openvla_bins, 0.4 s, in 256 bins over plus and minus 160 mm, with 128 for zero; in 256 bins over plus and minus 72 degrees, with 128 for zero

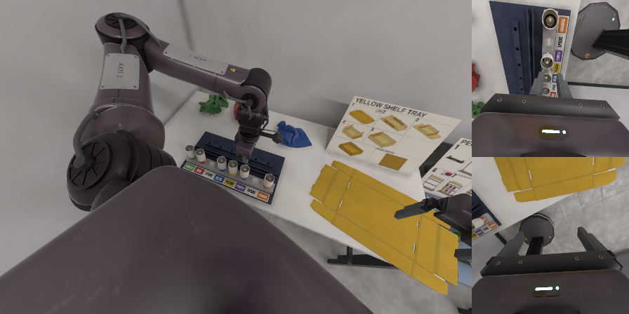R 449 176 363, 0 54 84, 72 58 -38, 110. L 43 -1 600, 0 55 84, -39 77 -50, 25. Base. Head 44 57. Camera 1541, 0 -54 -84

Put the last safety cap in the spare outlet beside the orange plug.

done
